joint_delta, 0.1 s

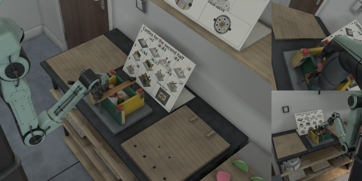R joints 19 -7 135 28 -99 -36, 448 -10 156, 3 1 -100, 87 49 3, 30, tips 15 22 149, 20 90 150, 8 52 90, -13 48 79. Torso joints 764. Camera -315 -942 1434, 51 46 -73, 67 -75 0

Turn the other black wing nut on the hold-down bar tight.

R457499502478513532503t504498500i500499500m500500500r500500499
